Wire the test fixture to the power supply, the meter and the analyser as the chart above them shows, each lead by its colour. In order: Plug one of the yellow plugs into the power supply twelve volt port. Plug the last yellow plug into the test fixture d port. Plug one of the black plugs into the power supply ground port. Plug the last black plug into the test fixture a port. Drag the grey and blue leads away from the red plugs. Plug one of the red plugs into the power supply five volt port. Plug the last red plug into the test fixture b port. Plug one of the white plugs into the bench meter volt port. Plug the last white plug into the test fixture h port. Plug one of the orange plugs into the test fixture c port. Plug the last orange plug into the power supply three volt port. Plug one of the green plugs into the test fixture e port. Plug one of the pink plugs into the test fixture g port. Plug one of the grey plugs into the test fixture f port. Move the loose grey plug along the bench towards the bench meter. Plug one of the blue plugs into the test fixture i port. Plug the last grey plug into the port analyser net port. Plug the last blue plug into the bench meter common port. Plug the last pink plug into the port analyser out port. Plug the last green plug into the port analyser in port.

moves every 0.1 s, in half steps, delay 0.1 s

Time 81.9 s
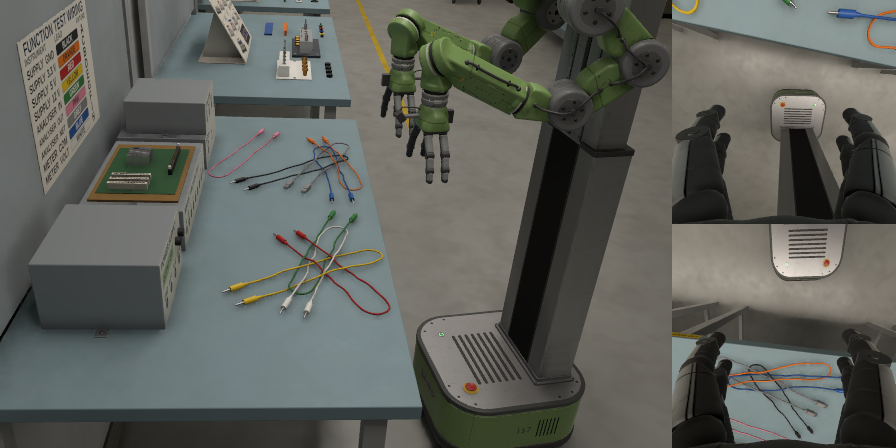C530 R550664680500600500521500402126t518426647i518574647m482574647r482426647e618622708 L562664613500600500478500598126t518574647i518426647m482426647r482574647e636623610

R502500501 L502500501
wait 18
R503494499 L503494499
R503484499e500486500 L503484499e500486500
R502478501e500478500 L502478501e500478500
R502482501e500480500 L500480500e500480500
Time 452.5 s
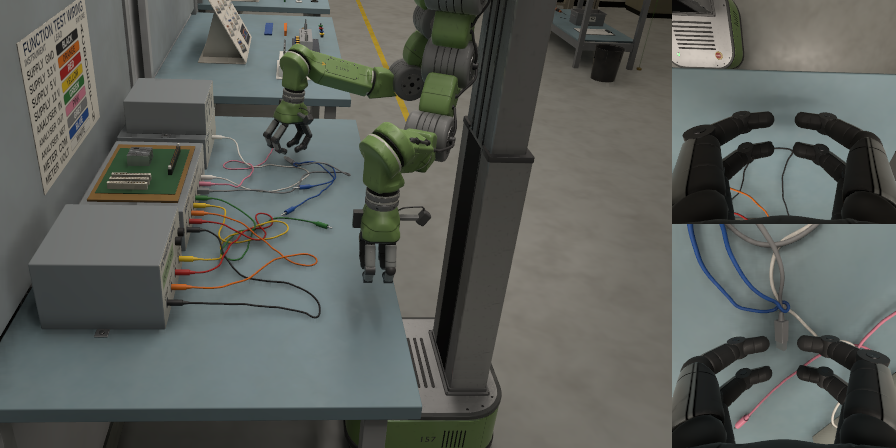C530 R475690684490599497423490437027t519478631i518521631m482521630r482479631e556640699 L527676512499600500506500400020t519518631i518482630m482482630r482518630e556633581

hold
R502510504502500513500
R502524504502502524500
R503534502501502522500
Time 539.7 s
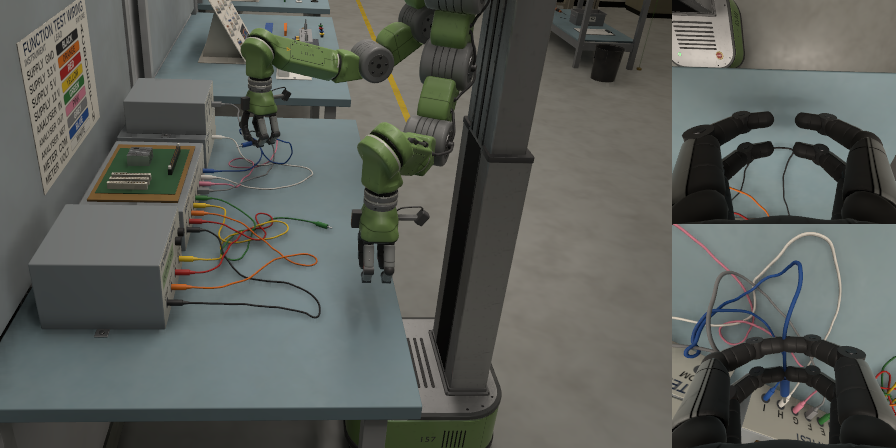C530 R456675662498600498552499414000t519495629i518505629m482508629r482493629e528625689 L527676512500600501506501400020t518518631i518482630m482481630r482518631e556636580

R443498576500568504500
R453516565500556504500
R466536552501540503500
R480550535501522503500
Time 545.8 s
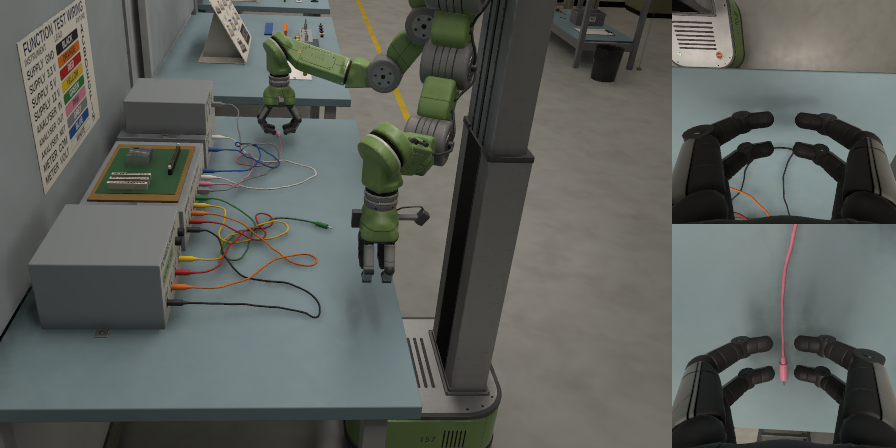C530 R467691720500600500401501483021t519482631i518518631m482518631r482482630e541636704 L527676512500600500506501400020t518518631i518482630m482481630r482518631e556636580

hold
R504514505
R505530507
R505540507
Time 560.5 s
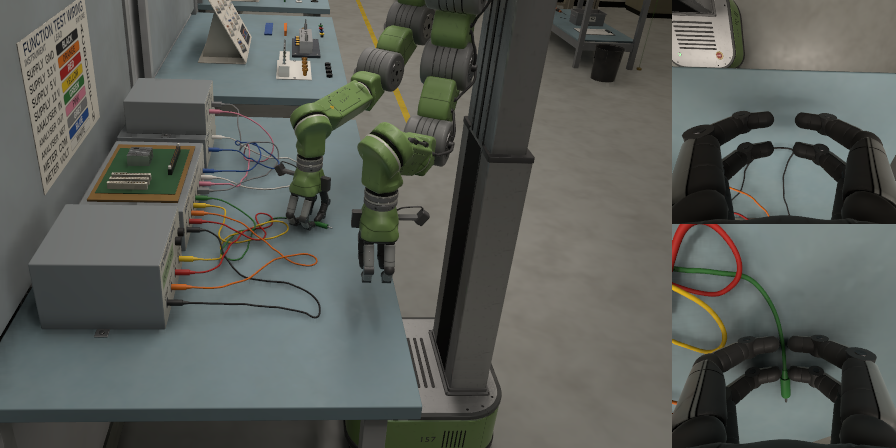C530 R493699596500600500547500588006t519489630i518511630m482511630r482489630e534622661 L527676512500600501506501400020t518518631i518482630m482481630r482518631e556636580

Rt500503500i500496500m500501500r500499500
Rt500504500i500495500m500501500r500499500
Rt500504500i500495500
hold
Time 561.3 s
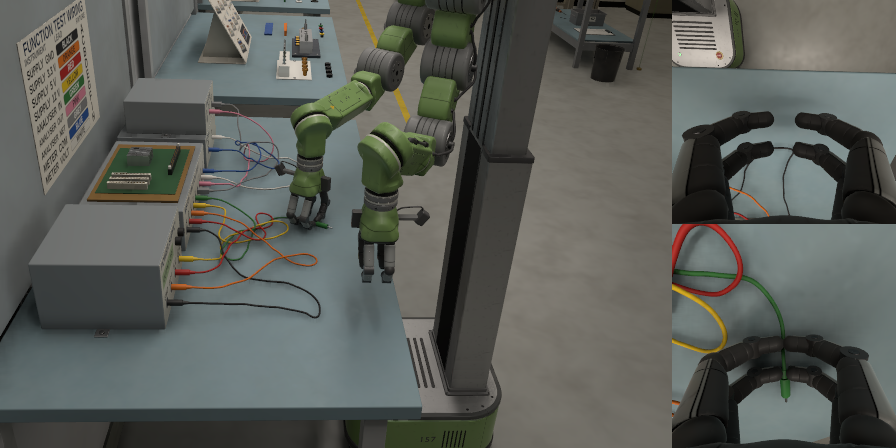C530 R493699596500600500547500588000t519493630i518507630m482508629r482492629e534622661 L527676512500600501506501400020t518518631i518482630m482481630r482518631e556636580

Ri500470474m500473477r500528476
R502502504t500520484m500473478r500528477
R502500504
R502498504
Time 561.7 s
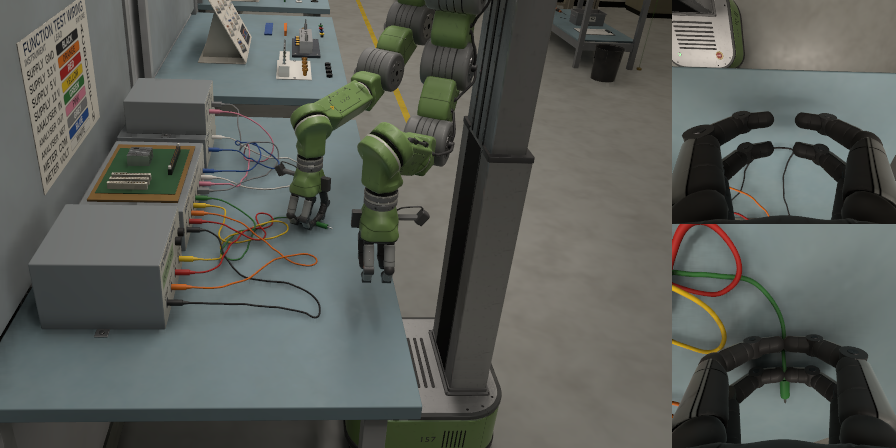C530 R493699596500600500547500588000t519493630i518507630m482508628r482492629e534622661 L527676512500600501506501400020t518518631i518482630m482481630r482518631e556636580

R502496504
Rt500519485i500471476m500474480r500526479
R503494502t500516489i500475482m500479485r500522485
R503484502t500512492i500480487m500483490r500517490
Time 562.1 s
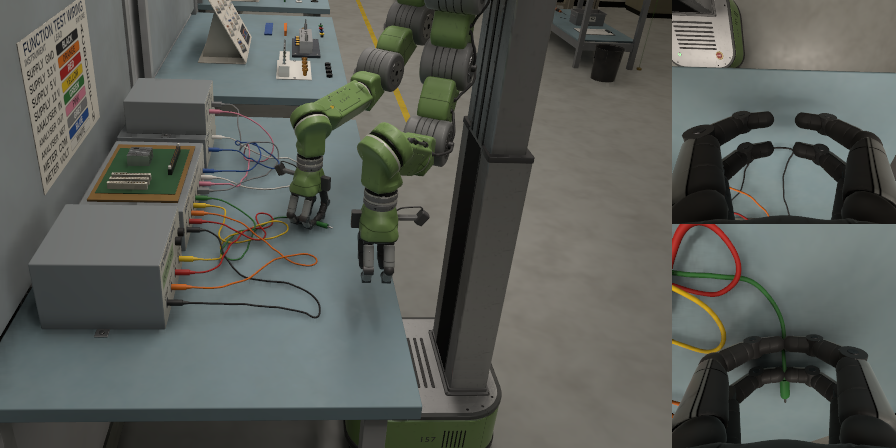C530 R493698597500600500547500588000t519493630i518507630m482508629r482492629e534622661 L527676512500600501506501400020t518518631i518482630m482481630r482518631e556636580

R502472501t500510494i500484490m500487493r500514492
R501466503i500483489m500486492
R501466503t500511493
R502478501
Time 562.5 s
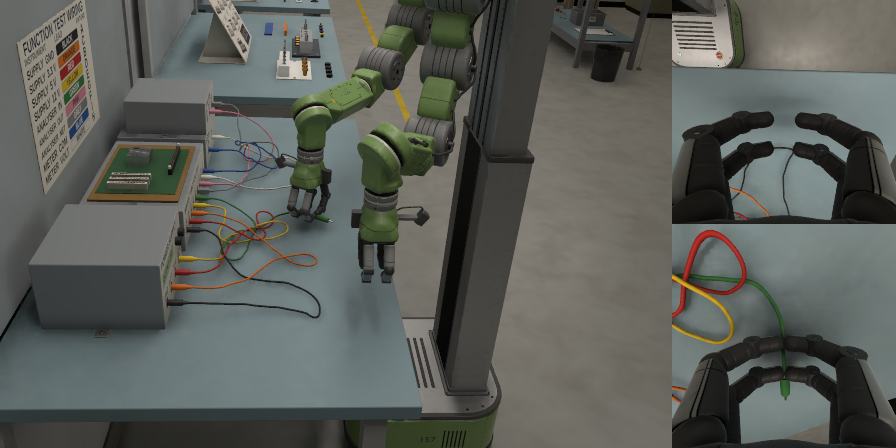C530 R493692597500600500547500589000t519493631i518507631m482508630r482492630e535621662 L527676512500600501506501400020t518518631i518482630m482481630r482518631e556636580

hold
R502498501
hold
R500496504500502500500
R498484512500516500500
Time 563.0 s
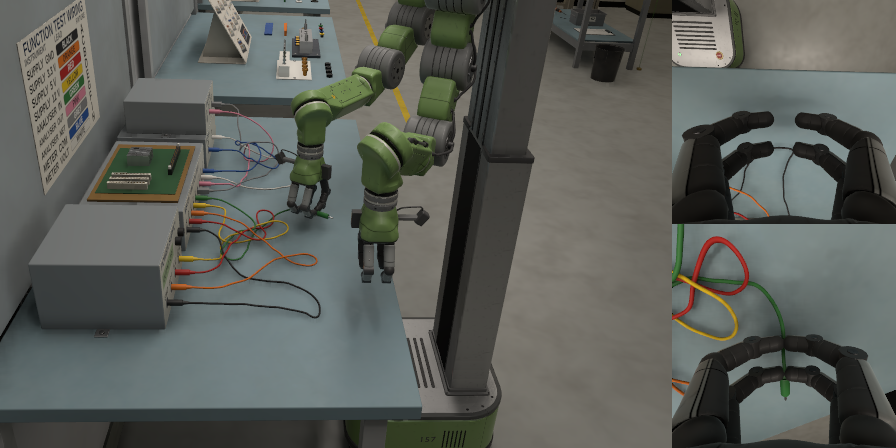C530 R493691596500600500547500588000t519493631i518507631m482508630r482492630e535621662 L527676512500600501506501400020t518518631i518482630m482481630r482518631e556636580

R494466522500534500500
R487444534500554500500
R484430544500572500500t500512492i500481487m500484490r500516489
R481426549500582500500t500514490i500478484m500481487r500519486
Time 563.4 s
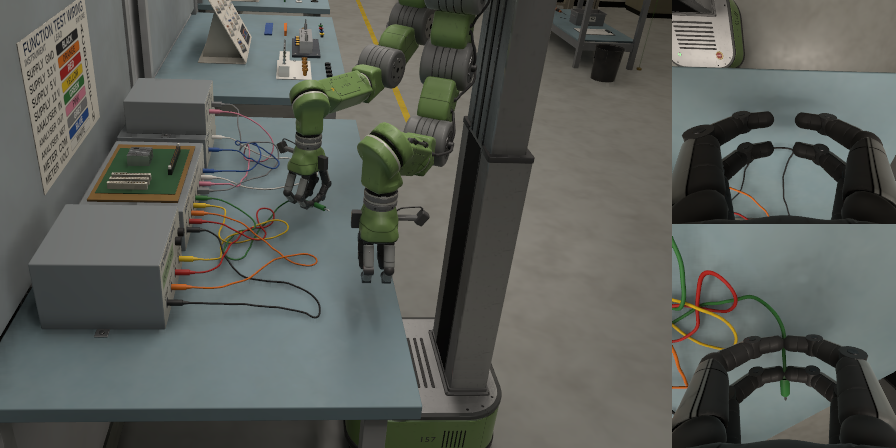C530 R492685600500600500565500576000t519493631i518507631m482508630r482492630e535621665 L527676512500600501506501400020t518518631i518482630m482481630r482518631e556636580

R485432551502584501500t500516488i500476481m500478484r500522484
R486444552503582499500t500518486i500473478m500476481r500524481
R488458553501584498500t500520484i500471475m500474479r500527478
R488470553501584498500t500521482i500469472m500472476r500529475
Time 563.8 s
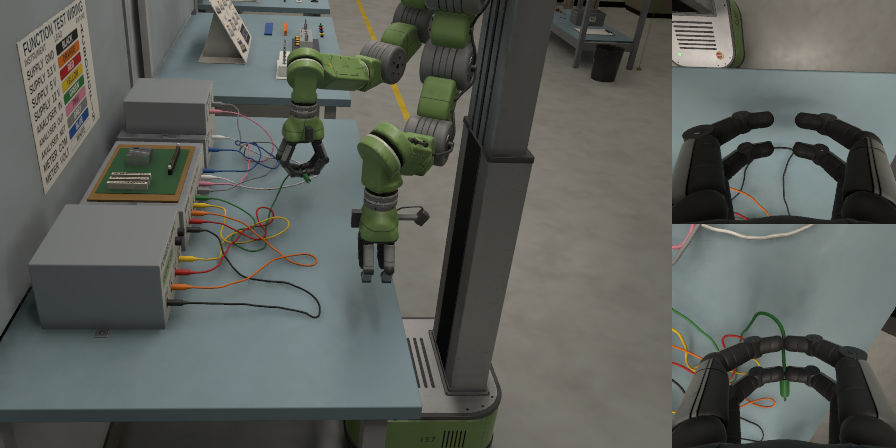C530 R488670612500600499598500520000t519493631i518507631m482507629r482492630e536620672 L527676512500600501506501400020t518518631i518482630m482481630r482518631e556636580

R489478556503584499500
R490480554503582499500
R490482554502582501500
R486484557500582500500
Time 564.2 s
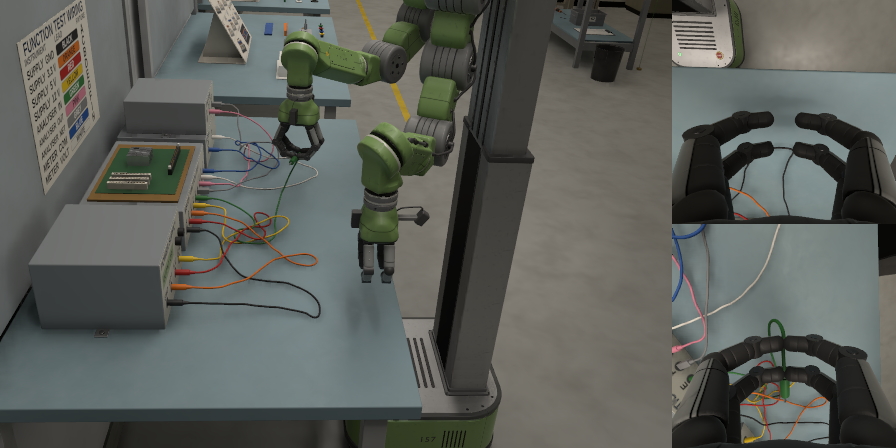C530 R485666621500600500595500468000t519494631i518507631m482508629r482493630e537622676 L527676512500600501506501400020t518518631i518482630m482481630r482518631e556636580

R480486562500578500500
R474488573501572498500
R470490580503566499500
R468496583502556501500t500519484i500471475m500473479r500527478
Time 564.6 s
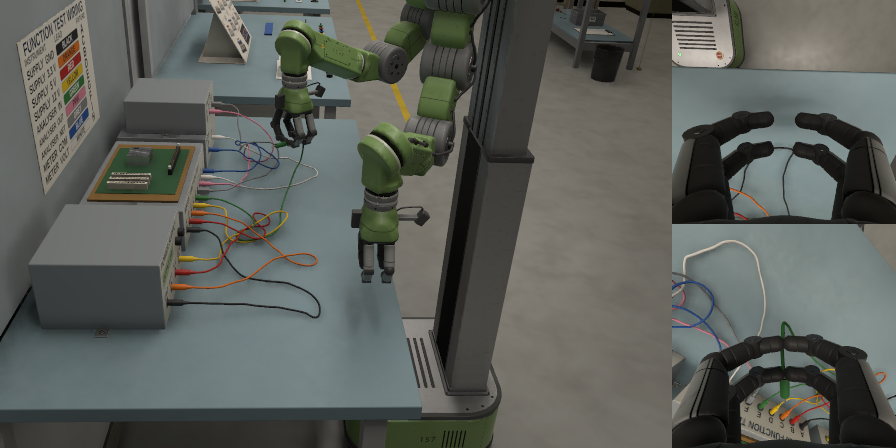C530 R480663636500600500558500418000t519494631i518507631m482508629r482493630e538623684 L527676512500600501506501400020t518518631i518482630m482481630r482518631e556636580

R467500585500548500500t500517487i500473479m500476483r500524482
R468500583500542500500t500515488i500476482m500479485r500521485
R468498581502540501500t500513491i500479486m500482489r500518488
R472500569503534499500t500510493i500483489m500486491r500514491
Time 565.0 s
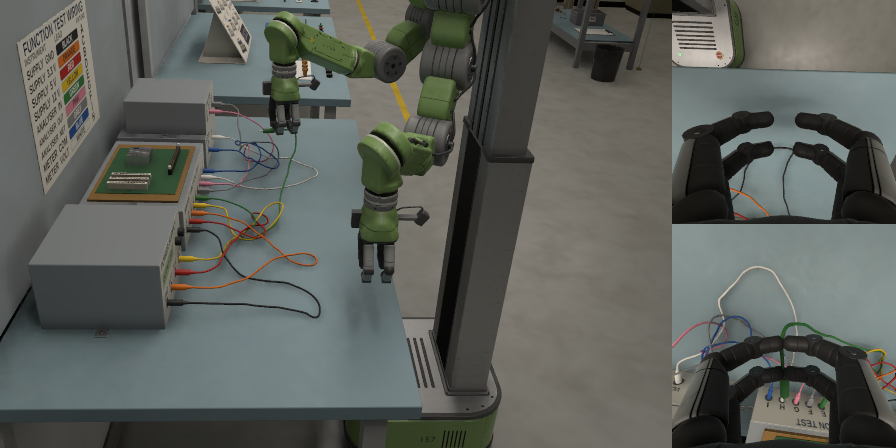C530 R473662653500600499526499404000t519493631i518507631m482508630r482492630e537625689 L527676512500600501506501400020t518518631i518482630m482481630r482518631e556636580

R478500554502528501500t500508495i500487492m500490494r500511494
R488498530502516501500t500507495i500488493m500491495r500509494
Rt500508495m500490494r500510494
R502498501i500487492r500511493
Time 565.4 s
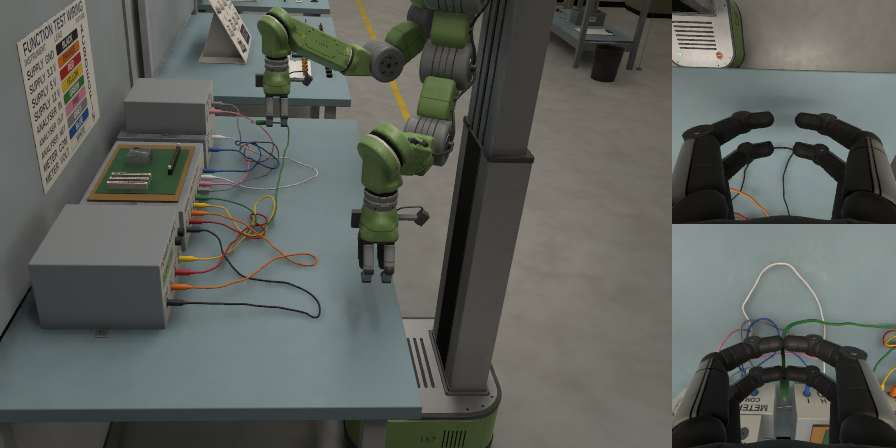C530 R469663662500600500510500400000t519493631i518507632m482508630r482492631e536625690 L527676512500600501506501400020t518518631i518482630m482481630r482518631e556636580

Rt500509494i500486491m500488493r500512492
Ri500485490m500488492
Rt500510493i500484490m500487492r500514491
Ri500484489m500486491
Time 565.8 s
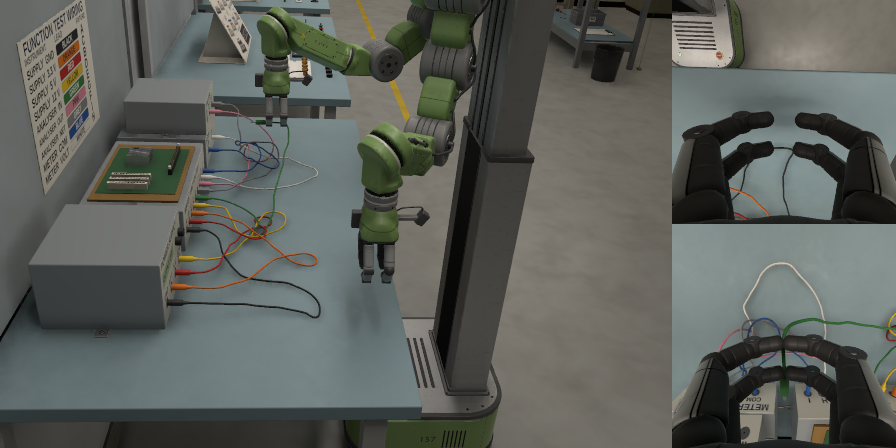C530 R469663662500600501510501401000t519493631i518507632m482508630r482492631e536625690 L527676512500600501506501400020t518518631i518482630m482481630r482518631e556636580

Rt500511492i500483489r500515490
Ri500482488m500485490r500516489
R494500510
R479500525499502502500
R462500538
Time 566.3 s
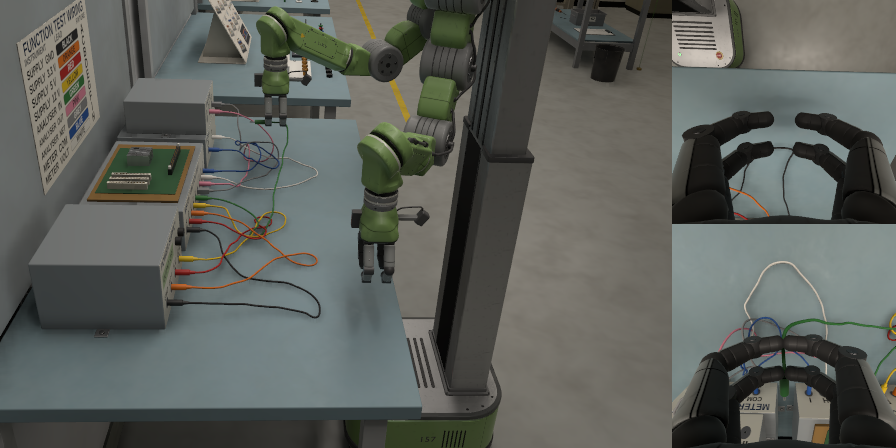C530 R468663663500600501510501401000t519493631i518507632m482508630r482492631e536625691 L527676512500600501506501400020t518518631i518482630m482481630r482518631e556636580

R450500547499504502500
R445502552500504504500
R444502553500504504500t500513491i500481486m500483489r500517488
R445504547500504504500
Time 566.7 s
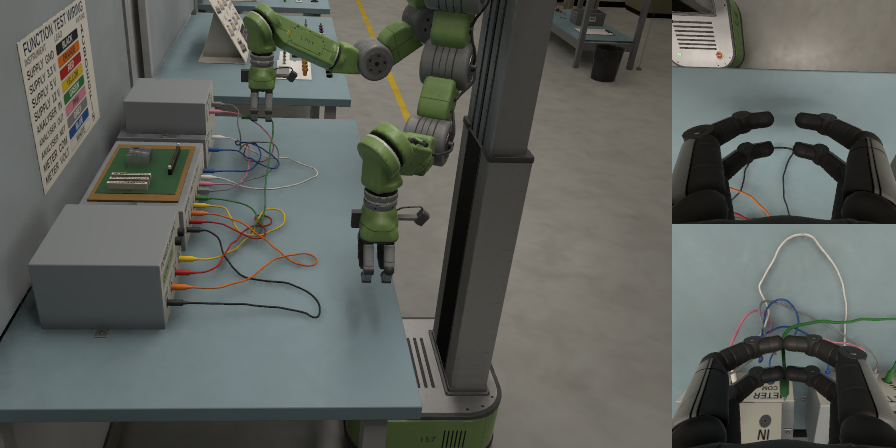C530 R456663674498600500507500400000t519493631i518507631m482508630r482492631e528624692 L527676512500600501506501400020t518518631i518482630m482481630r482518631e556636580

R445508535t500515489i500478483m500480486r500520485
R448514523501502503500t500516488i500476482m500479485r500522484
R453514510i500475481m500478484r500523483
R466512503t500516487i500475480m500478483
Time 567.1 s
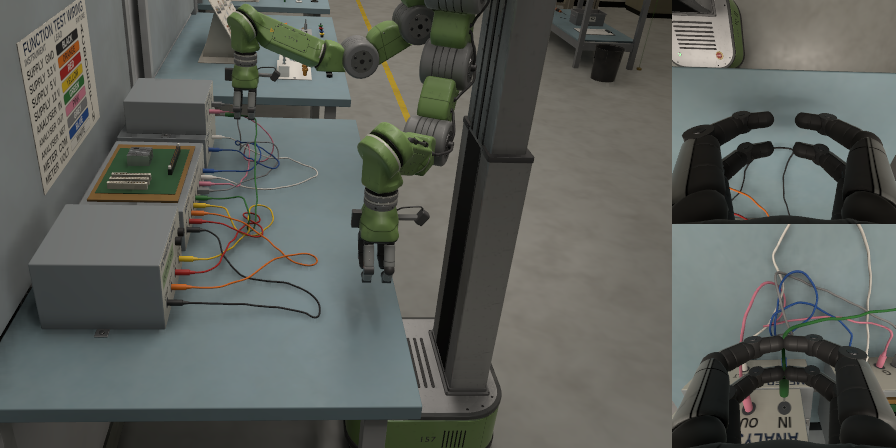C530 R444666679497600500505500400000t519493631i518507631m482508630r482492630e519623693 L527676512500600501506501400020t518518631i518482630m482481630r482518631e556636580

Rt500517487i500474480m500477483r500524482e487486499
Rt500517486i500473479m500476482r500524481
Rt500515489i500477483m500480486r500521485
Rt500511492i500482488m500485490r500516490
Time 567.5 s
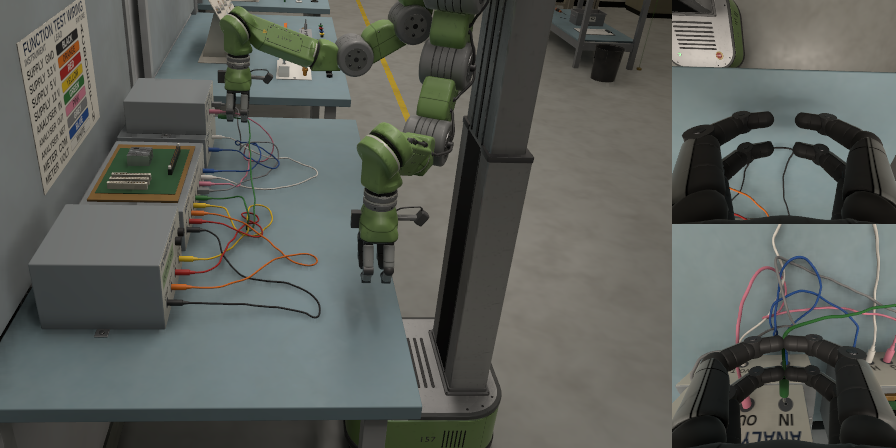C530 R442667679497600500505500400000t519493631i518507632m482508630r482492630e518623692 L527676512500600501506501400020t518518631i518482630m482481630r482518631e556636580

R502498501
hold
hold
hold
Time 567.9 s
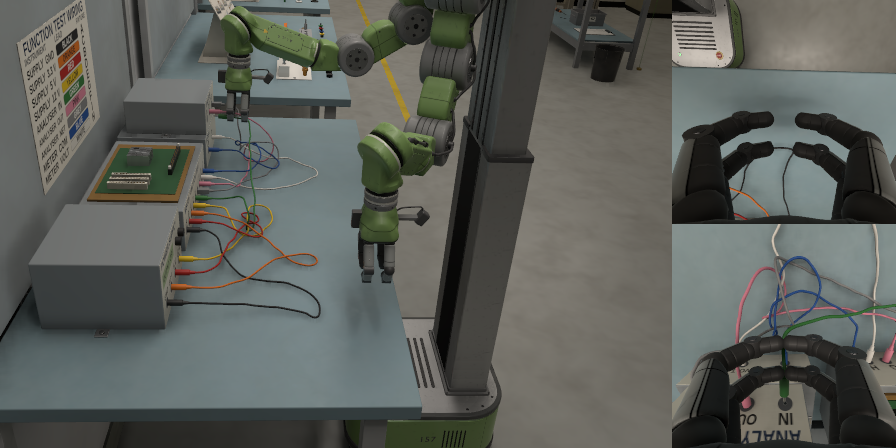C530 R442667679497600500505500400000t519493632i518507632m482508630r482492631e518623692 L527676512500600501506501400020t518518631i518482630m482481630r482518631e556636580

hold
hold
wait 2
R491502504500498493500
R480504502501494487500
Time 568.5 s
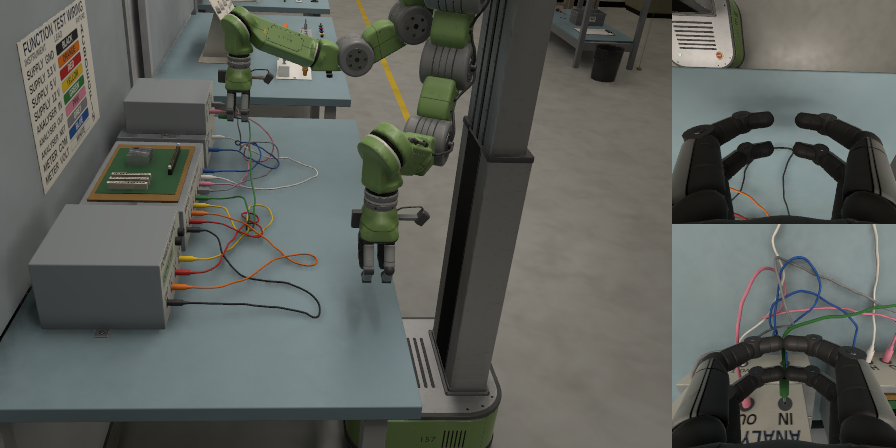C530 R442667679497600500505500400000t519493632i518507632m482508630r482492631e517622692 L527676512500600501506501400020t518518631i518482630m482481630r482518631e556636580

R476506502t500513491i500480486m500483489r500517488
R478506501500498496500t500512491i500482487m500485490r500516489
R486502501
R490494501
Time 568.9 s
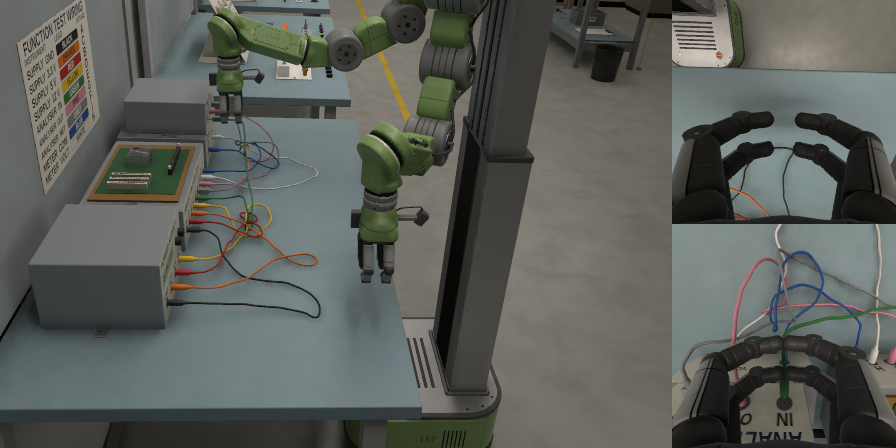C530 R437668679504600501508500400000t519493632i518507632m482508630r482492631e510618692 L526676512500600501506501400020t518518631i518482630m482481630r482518631e556636580

R494494503t500514490i500479485m500481488r500519487
Rt500516488i500476482m500479485r500522484
Rt500518486i500473479m500476482r500524481
Rt500519484i500471475m500473478r500527478
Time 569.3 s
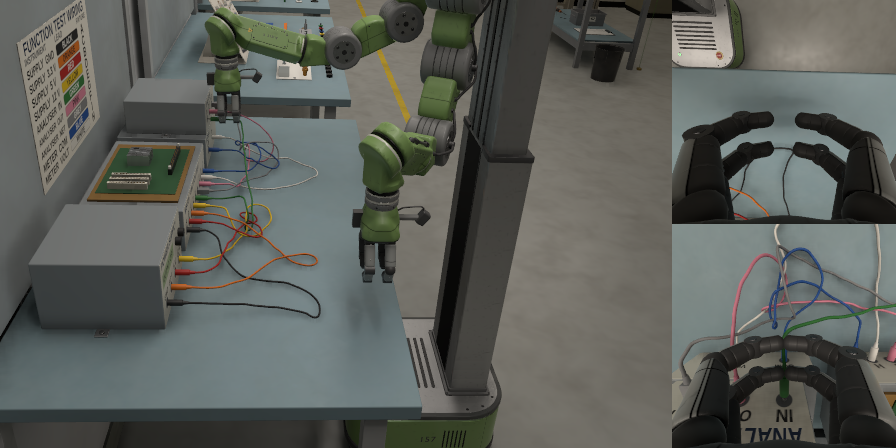C530 R437668679504600500508500400000t519493632i518507632m482508630r482492631e509618691 L527676512499600501506501400020t518518631i518482630m482481630r482518631e556636580

Rt500521482i500469472m500471476r500529475
Rt500522481i500468470m500470474r500530473
hold
hold
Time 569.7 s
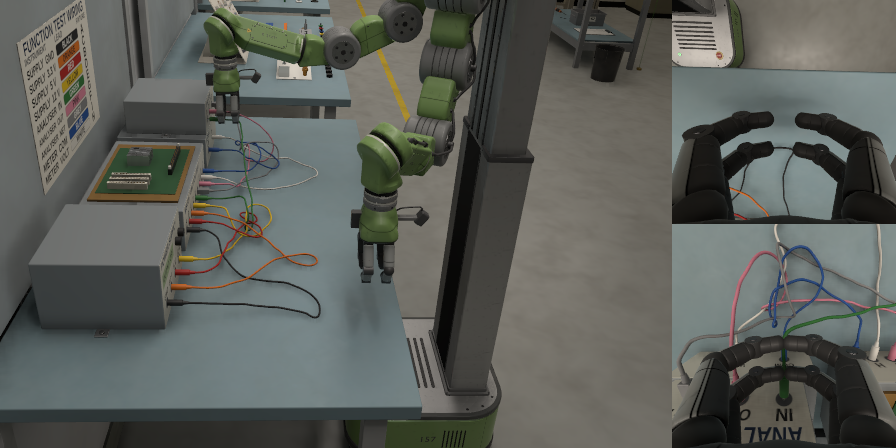C530 R436668678504600500508500400000t519494631i518507632m482508630r482492631e509618691 L527676512500600501506501400020t518518631i518482630m482481630r482518631e556636580

R494496503500500500500
R487494502499500497500
R480494502499500497500
R476492502501500498500
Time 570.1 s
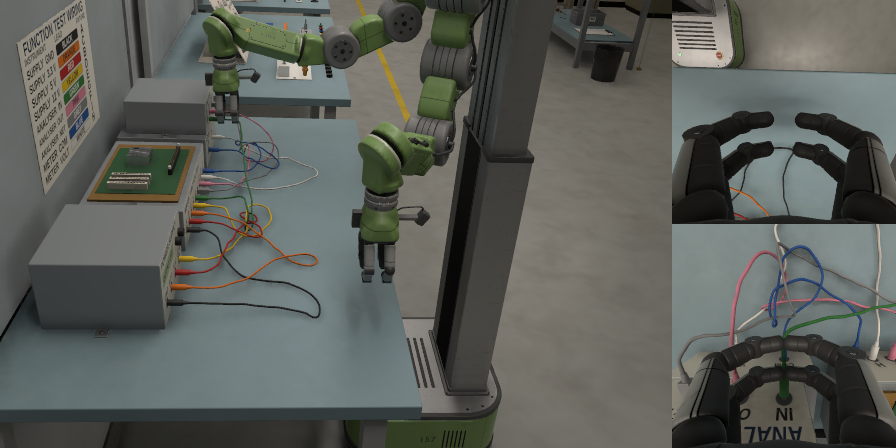C530 R436668678506600500508500400000t519494631i518507632m482508630r482492630e507616691 L527676512499600501506501400020t518518631i518482630m482481630r482518631e556636580

hold
Rt500520483i500469473m500472477r500528476
R489496503t500519484i500471476m500474479r500527479
R494496503t500517487i500474480m500477483r500524483
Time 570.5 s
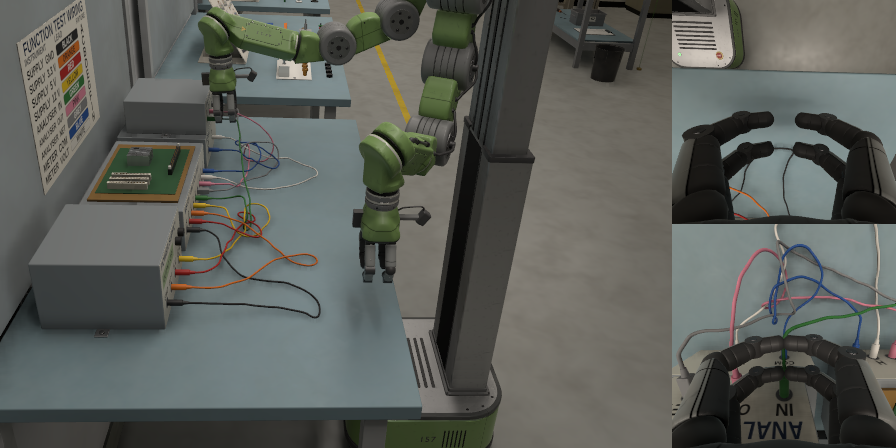C530 R435668678507600501508500400000t519494631i518507632m482508630r482492631e505615691 L527676512499600501506501400020t518518631i518482630m482481630r482518631e556636580

R496496502t500516487i500475481m500478484r500523483
R496496502500500500500i500474480m500477483
Rt500517486i500474479m500477482r500524482
Rm500476482r500525481
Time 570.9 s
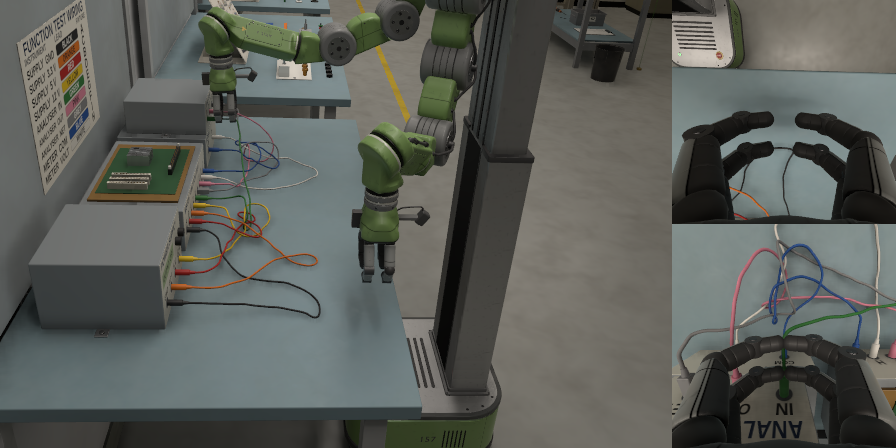C530 R435668678507600501508500400000t519494632i518507632m482508630r482492631e506616691 L527676512500600501506501400020t518518631i518482630m482481630r482518631e556636580

Rt500518486i500473479
R498498503t500512489i500480484m500482486r500518486
R502496504t500499496i500497494m500498496r500503495
R505480503t500488498i500511498m500510499r500490499
R511462501499500502500t500487499i500514499m500513500r500487500
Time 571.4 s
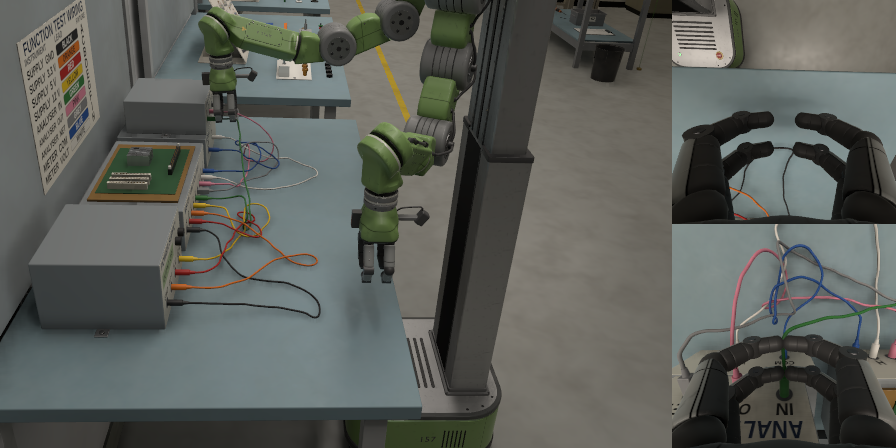C530 R435667679506600501508500400002t519490629i518508629m482510629r482490629e506615691 L526676512500600501506501400020t518518631i518482630m482481630r482518631e556636580

R541452505499500506500t500488501i500515501m500513501r500487501
R578458508499500509500t500495501i500508501m500506501r500494501
R608482509499500509500t500499501i500502501
R621512510
